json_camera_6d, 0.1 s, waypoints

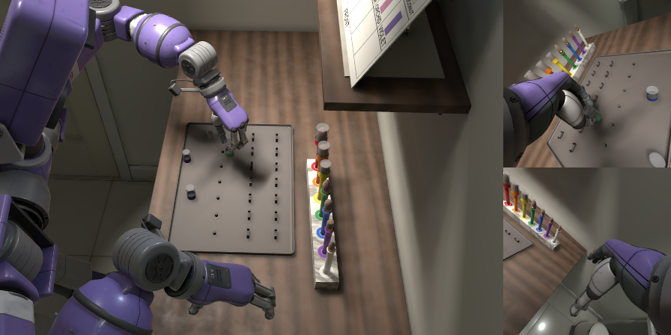R -35 222 850, 1 65 76, 99 -11 8, 96, tips 15 -12 123, 21 106 124, 4 106 125, -13 107 122. L -55 -61 1301, 0 64 77, -74 -51 43, 17, tips 15 -28 124, 24 -60 126, 6 -60 125, -10 -42 57. Base. Camera 1055, -1 -64 -77
{"right": {"position": [-0.035, 0.222, 0.850], "rotation": [-0.138, -0.755, 0.641, 0.990, -0.112, 0.082], "gripper": 0.096, "thumb": [0.015, -0.012, 0.123], "index": [0.021, 0.106, 0.124], "middle": [0.004, 0.106, 0.125], "ring": [-0.013, 0.107, 0.122]}, "left": {"position": [-0.055, -0.061, 1.301], "rotation": [-0.670, 0.570, -0.476, -0.742, -0.513, 0.432], "gripper": 0.017, "thumb": [0.015, -0.028, 0.124], "index": [0.024, -0.060, 0.126], "middle": [0.006, -0.060, 0.125], "ring": [-0.010, -0.042, 0.057]}, "base": [0.000, 0.000, 0.000]}

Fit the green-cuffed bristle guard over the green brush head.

{"right": {"position": [-0.035, 0.222, 0.849], "rotation": [-0.130, -0.756, 0.641, 0.991, -0.104, 0.078], "gripper": 0.096, "thumb": [0.015, -0.012, 0.123], "index": [0.021, 0.106, 0.124], "middle": [0.004, 0.106, 0.125], "ring": [-0.013, 0.107, 0.122]}, "left": {"position": [-0.002, -0.052, 1.250], "rotation": [-0.591, 0.621, -0.515, -0.806, -0.449, 0.385], "gripper": 0.002, "thumb": [0.016, -0.039, 0.121], "index": [0.023, -0.054, 0.124], "middle": [0.006, -0.056, 0.124], "ring": [-0.010, -0.043, 0.056]}, "base": [0.000, 0.000, 0.001]}
